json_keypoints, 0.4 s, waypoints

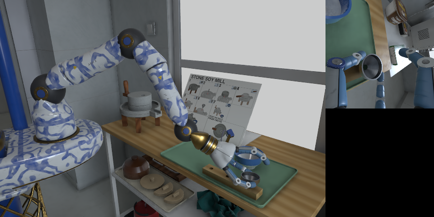R 566 -474 74, 61 -58 -54, -39 -81 43, 73, tips 0 -43 147, 48 28 147, -29 19 147. Base. Camera 20 -918 521, 45 84 -32, 87 -48 -4
{"arm": {"points": [492.6, -404.8, 138.9, 584.4, -436.4, 54.5, 548.2, -511.9, 94.4], "thumb": [0.0, -43.1, 147.0], "index": [47.7, 27.5, 146.8], "middle": [-29.1, 19.1, 147.2]}, "base": [0.0, 0.0, 0.000]}

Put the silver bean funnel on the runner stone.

{"arm": {"points": [492.4, -405.3, 155.2, 581.5, -442.4, 74.0, 551.1, -506.0, 106.9], "thumb": [0.0, -31.4, 145.0], "index": [48.0, 27.7, 146.8], "middle": [-23.1, 12.8, 145.4]}, "base": [0.1, 0.4, 0.000]}
